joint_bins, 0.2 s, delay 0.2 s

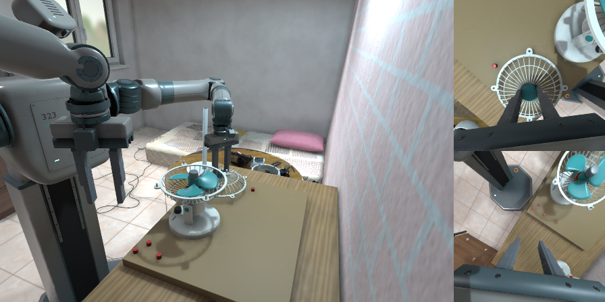R joints 137 31 -119 124 -57 69 132, 449 -127 296, 0 0 -100, 82 58 0, 48. L joints 79 78 -82 135 86 -89 -150, 407 392 104, 0 0 -100, -45 -89 0, 40. Torso joints 674. Base. Camera 889 -386 611, -46 79 -41, 85 52 3

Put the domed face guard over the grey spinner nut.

127 128 128 128 127 127 128 95 148 127 138 122 150 109 127 2 130 128 128 128
